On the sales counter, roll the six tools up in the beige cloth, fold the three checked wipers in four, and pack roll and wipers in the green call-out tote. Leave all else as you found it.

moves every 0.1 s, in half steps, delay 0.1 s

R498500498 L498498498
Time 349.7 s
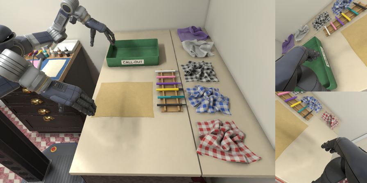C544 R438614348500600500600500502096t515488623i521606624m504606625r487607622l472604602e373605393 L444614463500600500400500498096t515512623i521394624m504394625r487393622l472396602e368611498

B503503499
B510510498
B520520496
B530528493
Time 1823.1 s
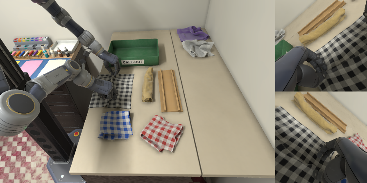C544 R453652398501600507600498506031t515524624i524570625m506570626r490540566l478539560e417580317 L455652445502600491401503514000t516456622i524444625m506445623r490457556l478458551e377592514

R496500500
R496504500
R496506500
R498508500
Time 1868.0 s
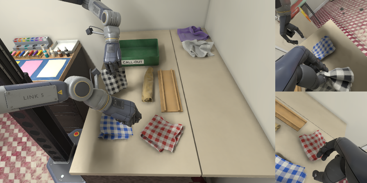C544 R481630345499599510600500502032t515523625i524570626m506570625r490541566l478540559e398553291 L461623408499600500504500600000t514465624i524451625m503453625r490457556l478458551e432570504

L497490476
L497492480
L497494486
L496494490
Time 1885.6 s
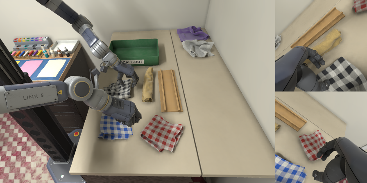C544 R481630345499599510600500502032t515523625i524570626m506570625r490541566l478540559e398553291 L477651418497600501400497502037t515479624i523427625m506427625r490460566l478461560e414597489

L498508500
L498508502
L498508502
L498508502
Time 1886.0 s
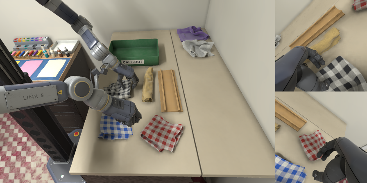C544 R481630345499599510600500502032t515523625i524570626m506570625r490541566l478540559e398553291 L477654418498600501400498502037t515479624i523427625m506427625r490460566l478461560e414598488

L498508502
L498508502
L498506502
L498506502
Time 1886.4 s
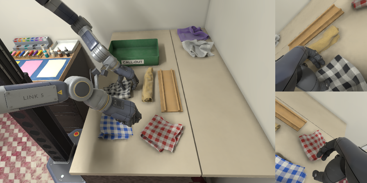C544 R481630345499599510600500502032t515523625i524570626m506570625r490541566l478540559e398553291 L477656418498600501400498502037t515479624i523427625m506427625r490460566l478461560e413598488

L498504502
L498502502
hold
hold
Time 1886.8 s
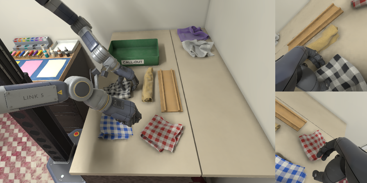C544 R481630345499599510600500502032t515523625i524570626m506570625r490541566l478540559e398553291 L477657418498600501400498502037t515479624i523427625m506427625r490460566l478461560e413598487

hold
L498500502
L498502502
L498502502
L498502502
L498502502
L498502502
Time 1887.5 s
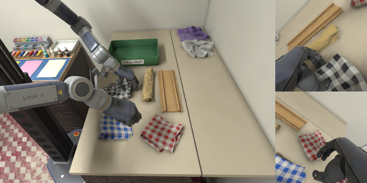C544 R481630345499599510600500502032t515523625i524570626m506570625r490541566l478540559e398553291 L477657418498600501400498502037t515479624i523427625m506427625r490460566l478461560e413598487

hold
Lt500500501
L498504502
Lt500501501
hold
hold
L498504502
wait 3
L498502502500500500500
hold
L498502502500500502500
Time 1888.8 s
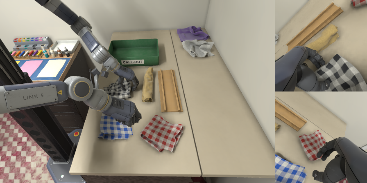C544 R481630345499599510600500502032t515523625i524570626m506570625r490541566l478540559e398553291 L477657418497600501400497502038t515480625i523427625m506427625r490460566l478461560e413598487

Lt501501499
hold
L496502502500500500500
L496502502500500502500
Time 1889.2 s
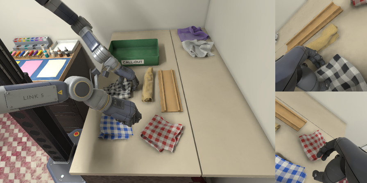C544 R481630345499599510600500502032t515523625i524570626m506570625r490541566l478540559e398553291 L477657418496600501400496502038t515480624i523427625m506427625r490460566l478461560e413598487

hold
hold
Lt500497500i500504500m500503500
Lt500496500m500504500
Li500504500m500504500
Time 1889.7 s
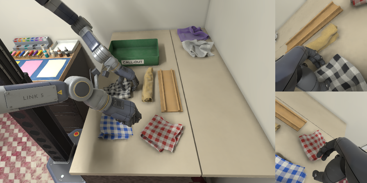C544 R481630345499599510600500502032t515523625i524570626m506570625r490541566l478540559e398553291 L477657418496600501400496502036t515479624i524427625m506429625r490460566l478461560e414598487

Lt500497500i500505500m500504500
Lt500497500m500504500
Li500505500m500504500
L498502502t500497500i500505500m500504500
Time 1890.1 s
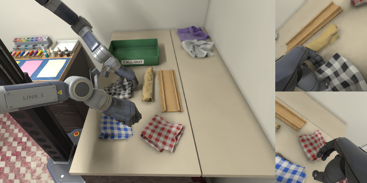C544 R481630345499599510600500502032t515523625i524570626m506570625r490541566l478540559e398553291 L477657418496600501400495502028t515476624i524432625m506434625r490460566l478461560e414598487

Lt500497500i500505500m500504500
Lt500496500i500505500m500504500
L498504502i500505500m500504500
Lt500496500i500505500m500504500
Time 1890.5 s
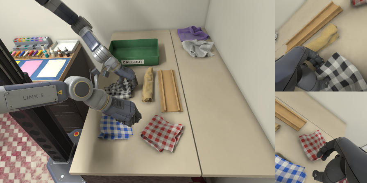C544 R481630345499599510600500502032t515523625i524570626m506570625r490541566l478540559e398553291 L477658418495600501400495502021t515474624i524438625m506438625r490460566l478461560e414598487

L496502502t500496500i500505500m500504500
Lt500495500i500505500m500504500
Lt500495500i500506500m500505500
Lt500494500i500506500m500505500
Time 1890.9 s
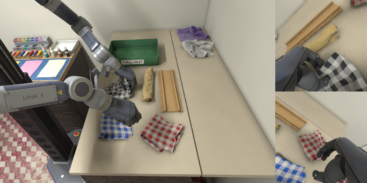C544 R481630345499599510600500502032t515523625i524570626m506570625r490541566l478540559e398553291 L477657418495600501400495502014t515472624i524443626m506442625r490460566l478461560e414598487

Lt500494500i500506500m500505500
Lt500493500i500507499m500505500
Lt500498499i499507498m500506499
L500502502m500506499
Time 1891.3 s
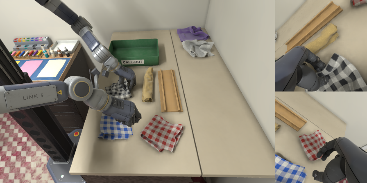C544 R481630345499599510600500502032t515523625i524570626m506570625r490541566l478540559e398553291 L477657418495600501400495502007t515469625i524448626m506447626r490460566l478461560e414598487

Lt501492498m500502499
L498502502t501484497i498505498m499503498r500500498l500500498
Lt502478494i497508497m499505496r500500497l501500497
Lt502478493m499507496
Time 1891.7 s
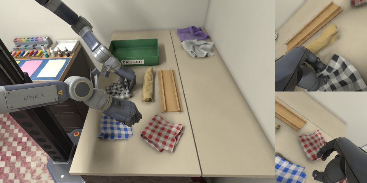C544 R481630345499599510600500502032t515523625i524570626m506570625r490541566l478540559e398553291 L477657418495600501400495502003t515468625i524451625m506451625r490460566l478461559e414598487

L498504502i497510496r500500497l501499497
Lr500500497
Ll500500498
Lr500500497l500500498
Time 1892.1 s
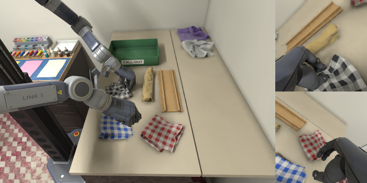C544 R481630345499599510600500502032t515523625i524570626m506570625r490541566l478540559e398553291 L477657418495600501400495502000t515466625i524451625m506451625r490460562l479460556e414598487

Ll500500498
Lt502480493r500499497l500499498
Ll500499498
Lr500499498l500499498
L498502502
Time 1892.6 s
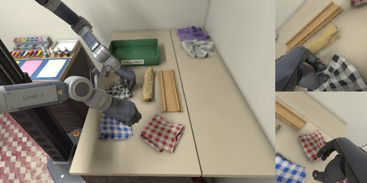C544 R481630345499599510600500502032t515523625i524570626m506570625r490541566l478540559e398553291 L477657418495600501400495502000t515466625i524451625m506451625r490459558l478459552e414598487

Lr499499499l500499499
Lr499499499
hold
L496504502r500499499
hold
Lr500499499
hold
L498502502
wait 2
L498500502
hold
L498496502
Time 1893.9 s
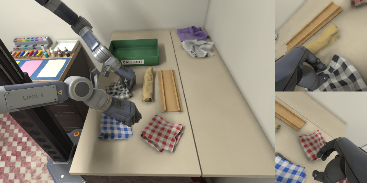C544 R481630345499599510600500502032t515523625i524570626m506570625r490541566l478540559e398553291 L477657418495600501400495502000t515466625i524451625m506451625r490457556l478458551e414598487

L498492502
L498488502
L498488502
L498488502
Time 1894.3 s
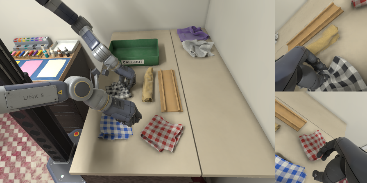C544 R481630345499599510600500502032t515523625i524570626m506570625r490541566l478540559e398553291 L477656418495600501400495502000t515464624i524451625m506451625r490457556l478458551e414598487

L498488502502498500500
L498488502
L498486500
L496484502
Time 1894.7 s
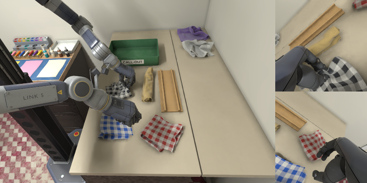C544 R481630345499599510600500502032t515523625i524570626m506570625r490541566l478540559e398553291 L477653418495600502400495501000t515464624i524451625m506451625r490457556l478458551e414597487

L494484502
L494482502
L492478504
L490478504
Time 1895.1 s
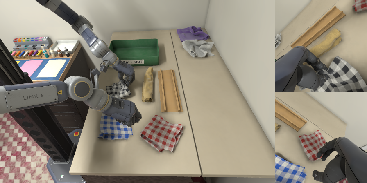C544 R481630345499599510600500502032t515523625i524570626m506570625r490541566l478540559e398553291 L476649418495600502400495501000t515464624i524451625m506451625r490457556l478458551e414597488

L490478502
L492478502e508494504
L492478502e510492506
L492480502
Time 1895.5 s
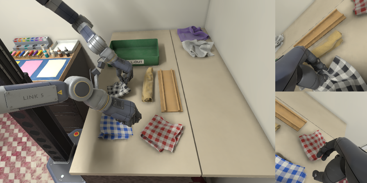C544 R481630345499599510600500502032t515523625i524570626m506570625r490541566l478540559e398553291 L474644418495600502400495501000t515464624i524451625m506451625r490457556l478458551e415596489

L492482502
L494484502
L494490502
hold
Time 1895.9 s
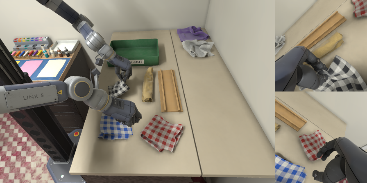C544 R481630345499599510600500502032t515523625i524570626m506570625r490541566l478540559e398553291 L473641418495600502400495501000t515464624i524451625m506451625r490457556l478458551e415596489

L498498502
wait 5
L496496502
L494494502
L492492502
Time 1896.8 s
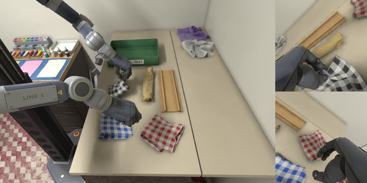C544 R481630345499599510600500502032t515523625i524570626m506570625r490541566l478540559e398553291 L473640418495600502400495501000t515464624i524451625m506451625r490457556l478458551e415596489

L490488504
L488484504
L486482501
L486482501
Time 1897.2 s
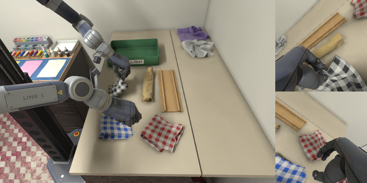C544 R481630345499599510600500502032t515523625i524570626m506570625r490541566l478540559e398553291 L471638418495600502400495501000t515464624i524451625m506451625r490457556l478458551e415596490

L486482503
L486482503
L486482503
L486482501
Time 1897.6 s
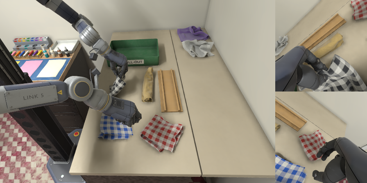C544 R481630345499599510600500502032t515523625i524570626m506570625r490541566l478540559e398553291 L469634419495600502400495501000t515464624i524451625m506451625r490457556l478458551e414596490

L486480501500502502500m499507496
L486482501
L486482503e504496504
L484482503e504496504
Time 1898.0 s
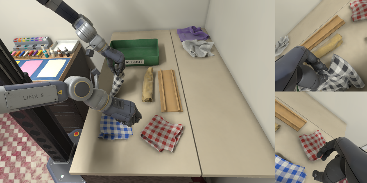C544 R481630345499599510600500502032t515523625i524570626m506570625r490541566l478540559e398553291 L466630419494600502400494502000t515464624i524451625m506451624r490457556l478458551e415596490

L484482503e502498502
L486484503e502498502
L484484501e502498500
L484482501e502500500
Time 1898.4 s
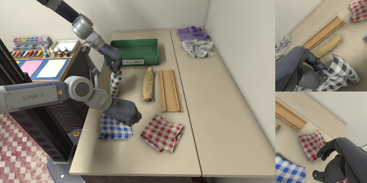C544 R481630345499599510600500502032t515523625i524570626m506570625r490541566l478540559e398553291 L463626419494600502400494502000t515464624i524451625m505451624r490457556l478458551e415596490

L484482501e502500500
L484484503e502500500
L484484503e502500500
L484484503e504498500
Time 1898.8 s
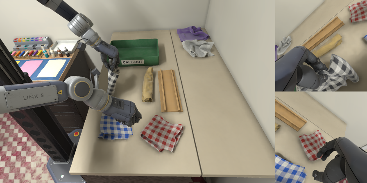C544 R481630345499599510600500502032t515523625i524570626m506570625r490541566l478540559e398553291 L459623419494600502400494502000t515464624i524451625m505451624r490457556l478458551e415596490

L484482501
L486484501
L488488502
L490492502
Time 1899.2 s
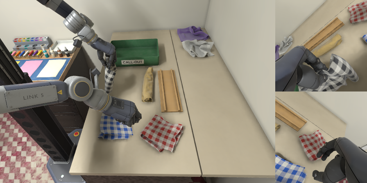C544 R481630345499599510600500502032t515523625i524570626m506570625r490541566l478540559e398553291 L457619419494600502400494502000t515464624i524451625m505451624r490457556l478458551e416595490

L492494502
hold
L498498502498500500500
hold
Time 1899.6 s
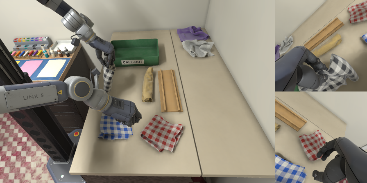C544 R481630345499599510600500502032t515523625i524570626m506570625r490541566l478540559e398553291 L456618419494600502400494502000t515464624i524451625m505451624r490457556l478458551e416596490

hold
hold
hold
hold
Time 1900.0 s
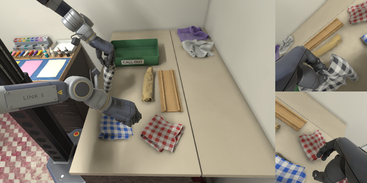C544 R481630345499599510600500502032t515523625i524570626m506570625r490541566l478540559e398553291 L456618419494600501400494502000t515464624i524451625m505451624r490457556l478458551e415596490

hold
hold
hold
hold
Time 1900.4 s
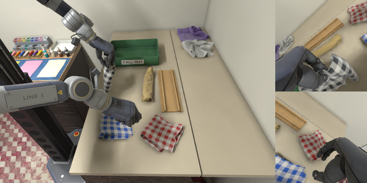C544 R481630345499599510600500502032t515523625i524570626m506570625r490541566l478540559e398553291 L456618419494600501400494502000t515464624i524451625m505451624r490457556l478458551e415596490

hold
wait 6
L494500502
L490502504498500500500
L486504505496500500500
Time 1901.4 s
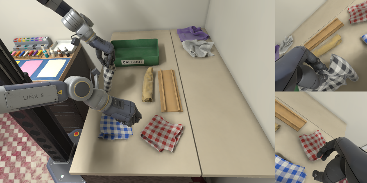C544 R481630345499599510600500502032t515523625i524570626m506570625r490541566l478540559e398553291 L455618419494600501400494502000t515464624i524451625m505451624r490457556l478458551e415596490

L484506507494500500500
L478508507492502500500
L476508507492502500500
L474508507492502500500
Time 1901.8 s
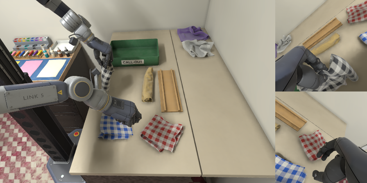C544 R481630345499599510600500502032t515523625i524570626m506570625r490541566l478540559e398553291 L452620420494600497400494502000t515464624i524451625m505451624r490457556l478458551e410598492

L474508509492502500500
L476510507492502500500
L480512505494502502500
L486514505494502502500
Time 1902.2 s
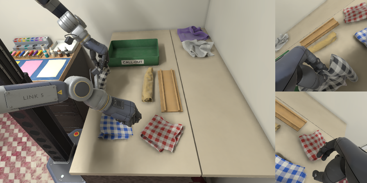C544 R481630345499599510600500502032t515523625i524570626m506570625r490541566l478540559e398553291 L446622421495599491400495504000t515464624i524451625m505451624r490457556l478458551e401599498

L492516504496500502500
L496518504498500504500
L500520502
L502520502500500502500
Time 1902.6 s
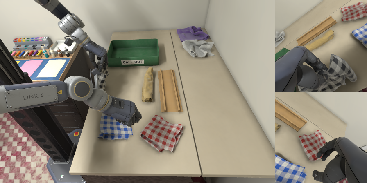C544 R481630345499599510600500502032t515523625i524570626m506570625r490541566l478540559e398553291 L445626421492599488400493505000t515464624i524451625m505451624r490457556l478458551e399598500

L502520502500500504500
L502520502
L504520500502502502500
L506518500502502504500
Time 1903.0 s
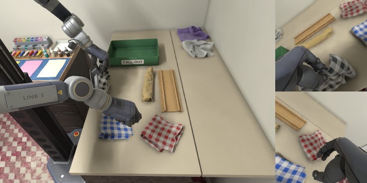C544 R481630345499599510600500502032t515523625i524570626m506570625r490541566l478540559e398553291 L446630421490599488401491505000t515464624i524451625m505451624r490457556l478458551e398598501

L508516500500500504500
L510516500500500504500
L510518500502500504500
L512516500502500504500
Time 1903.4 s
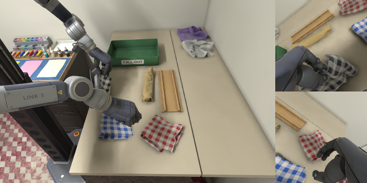C544 R481630345499599510600500502032t515523625i524570626m506570625r490541566l478540559e398553291 L448635421487599489401487506000t515464624i524451625m505451624r490457556l478458551e399599500

L512516500
L512516500500500502500
L512514500502500504500
L514514501502500504500
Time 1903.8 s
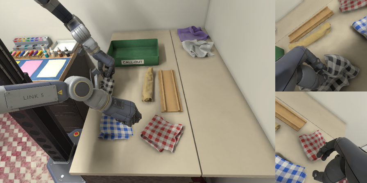C544 R481630345499599510600500502032t515523625i524570626m506570625r490541566l478540559e398553291 L451638421484598490401485506000t515464624i524451625m505451624r490457556l478458551e400599498

L516512501500502504500
L518510501500502504500
L518510501502500504500
L518510503502500504500
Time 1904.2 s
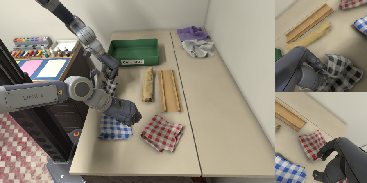C544 R481630345499599510600500502032t515523625i524570626m506570625r490541566l478540559e398553291 L455641421480598491402481507000t515464624i524451625m505451624r490457556l478458551e402599497

L518510501502500504500
L518510501502500504500
L516510501502500504500
L516510501502500502500e524490497
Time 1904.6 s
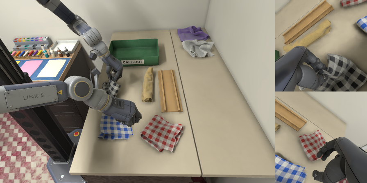C544 R481630345499599510600500502032t515523625i524570626m506570625r490541566l478540559e398553291 L459644421477597493403477506000t515464624i524451625m505451624r490457556l478458551e406598495

L518508501502500504500e526490497
L518508501
L518508501502500504500
L518508501
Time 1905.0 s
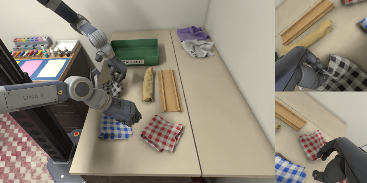C544 R481630345499599510600500502032t515523625i524570626m506570625r490541566l478540559e398553291 L463646420474596494404474506000t515464624i524451625m505451624r490457556l478458551e411597493

L518508501502500502500
L518508501502500502500
L518506499502500502500
L520506501502500502500
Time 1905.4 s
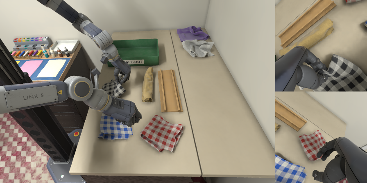C544 R481630345499599510600500502032t515523625i524570626m506570625r490541566l478540559e398553291 L468648420471596496404471506000t515464624i524451625m505451624r490457556l478458551e415595491

L520506501502500502500
L520506501502500502500
L518506501502500502500
L518506501502500502500
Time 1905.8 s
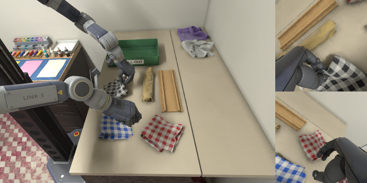C544 R481630345499599510600500502032t515523625i524570626m506570625r490541566l478540559e398553291 L473650420469595498405469505000t515464624i524451625m505451624r490457556l478458551e420593488

L518506501502500502500
L516504501502500502500
L514504501502500502500
L510502500
